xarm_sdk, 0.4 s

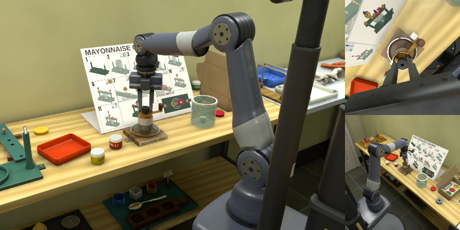R 529 11 120, -1 0 -100, -74 -67 1, 26. Camera -327 809 625, 61 -67 -42, -72 -69 5
arm.set_servo_cartesian([528.8, 11.4, 120.3, 179.7, 0.4, -47.6])
arm.set_gripper_position(204)

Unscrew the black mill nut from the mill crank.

arm.set_servo_cartesian([530.0, 10.7, 121.9, 180.4, 0.2, 3.3])
arm.set_gripper_position(134)
